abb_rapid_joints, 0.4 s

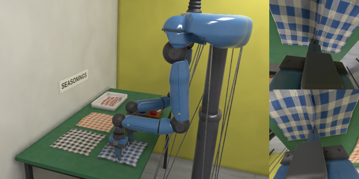R joints -45 1 92 0 -93 -44, 336 38 820, 0 -1 -100, 100 -1 0, 3. L joints 5 -15 107 0 -92 -95, 341 238 820, 0 0 -100, -100 1 0, 3. Torso joints 764. Base. Camera -72 1362 1614, 27 -91 -31, -95 -30 4
T_ROB_R: MoveAbsJ [-44.9,0.8,91.9,-0.2,-92.8,-44.3], vmax, fine, tool0;
T_ROB_R: g_MoveTo 2.6;
T_ROB_L: MoveAbsJ [4.7,-15.0,107.3,-0.1,-92.0,-95.3], vmax, fine, tool0;
T_ROB_L: g_MoveTo 2.7;
Set_torso [763.8];
Set_base [0.0,0.0,0.0];

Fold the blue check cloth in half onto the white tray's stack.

T_ROB_R: MoveAbsJ [-44.3,0.8,101.3,-0.8,-101.2,-44.8], vmax, fine, tool0;
T_ROB_R: g_MoveTo 5.4;
T_ROB_L: MoveAbsJ [4.7,-14.7,116.6,0.3,-100.3,-96.1], vmax, fine, tool0;
T_ROB_L: g_MoveTo 5.7;
